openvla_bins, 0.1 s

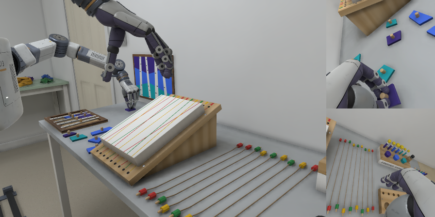R -53 -70 512, 5 96 27, 97 -11 22, 96, tips 15 -12 123, 21 106 124, 4 106 125, -13 107 122, -28 104 102. L -175 -14 1347, 6 96 27, -66 -17 73, 6, tips 15 -35 124, 23 -56 125, 6 -56 125, -10 -41 64, -21 -39 58. Base. Camera 397, -5 -96 -27

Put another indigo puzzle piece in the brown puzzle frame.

128 128 128 128 128 128 255 128 128 128 128 128 128 128 128 128 128 128 128 128 128 128 110 131 122 130 164 138 6 128 128 128 128 128 128 128 128 128 128 128 128 128 128 128 128 128 128
